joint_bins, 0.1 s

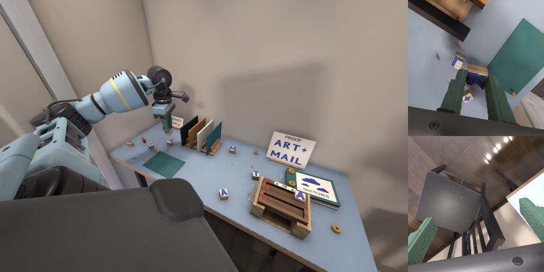R joints 158 43 -89 109 -53 106 -108, 388 -190 324, 0 0 -100, 0 100 0, 110. L joints 142 102 -96 104 -92 106 -41, 331 606 124, 1 2 -100, -68 -74 -2, 26. Torso joints 374. Base. Head 57 35. Camera 173 74 453, 44 69 -57, 84 -54 0

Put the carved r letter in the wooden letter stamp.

128 128 128 128 128 128 128 255 125 125 129 140 132 126 141 50 128 128 128 128 128 128
